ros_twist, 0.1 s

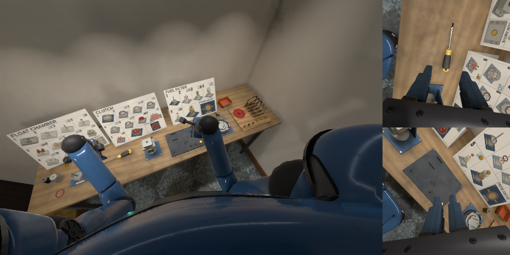R 458 -98 322, 50 16 -85, 84 -33 43, 14. L 456 415 241, 23 12 -97, 93 25 25, 50. Base. Camera 98 -14 914, 53 -11 -84, -21 -98 0

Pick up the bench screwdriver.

right_twist: {linear: {x: 0.000, y: 0.000, z: 0.000}, angular: {x: 0.00, y: 0.00, z: 0.00}}
right_gripper: {position: 0.014}
left_twist: {linear: {x: 0.036, y: 0.032, z: -0.087}, angular: {x: -0.21, y: 0.36, z: 0.00}}
left_gripper: {position: 0.050}
cmd_vel: {linear: {x: 0.000, y: 0.001}, angular: {z: 0.01}}
